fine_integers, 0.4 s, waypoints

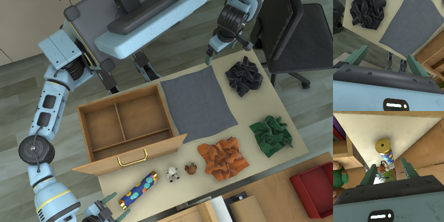R 586 -405 880, -7 76 -64, -100 -5 5, 67. L 402 219 1035, 0 0 -100, 0 -100 0, 110. Base. Camera 724 -314 2017, -26 22 -94, 63 78 1
58592,-40472,87991,-17413,17011,8673,6732,40244,21885,103521,-31416,-27,4,11000,0,0,0

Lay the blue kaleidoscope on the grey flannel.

58642,-37068,83570,-17410,17013,8673,6732,40244,21897,103528,-31417,-28,5,11000,11,-9,3
